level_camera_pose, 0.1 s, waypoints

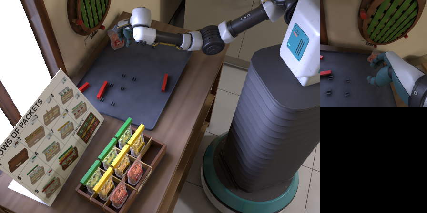R -149 1057 1105, -6 100 -2, -55 -2 83, 31, tips 15 24 124, 24 69 125, 6 69 125, -10 40 66, -22 39 59. Base. Camera 2044, 0 82 58, 100 0 0
R463764526494600498445498583031t500500500i500500500m500500500r500500500l500500500 B500500500

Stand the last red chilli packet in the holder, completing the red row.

R454764561481597485433499574030i500500501m499500499r500500501 B500500499
